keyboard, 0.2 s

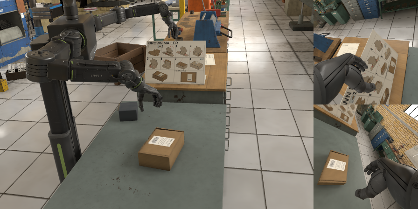R -67 546 1136, 0 100 0, 80 0 60, 53, tips 13 7 104, 18 72 106, 4 72 105, -11 73 102, -23 74 92. L 75 487 2071, -14 94 -31, -73 -31 -61, 44, tips 13 -11 104, 18 -68 105, 3 -67 105, -10 -68 102, -23 -69 92. Base. Camera 900, -3 43 90, 100 6 0

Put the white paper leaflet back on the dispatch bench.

L> d3 r4 w25 k3 q7 l1
